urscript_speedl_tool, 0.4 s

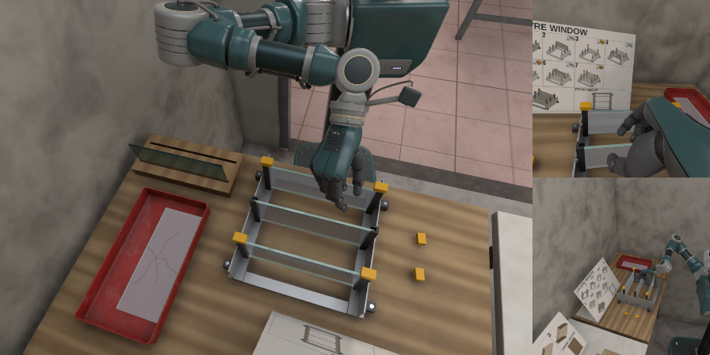R 125 541 255, 29 88 -37, -67 -9 -74, 16, tips 15 25 124, 15 68 126, 6 44 74, -10 40 66, -21 39 60. Camera 731, -5 87 49, 100 6 0

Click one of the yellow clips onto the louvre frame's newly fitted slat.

speedl(in_tool([0.084, -0.089, 0.033, -0.31, 0.10, 0.60]), a=5)
rq_move(225)
set_thumb([0.000, 0.000, 0.000])
set_index([0.000, -0.006, 0.000])
set_middle([0.000, -0.001, -0.001])
set_ring([0.000, -0.003, 0.000])
set_little([0.000, 0.000, 0.000])
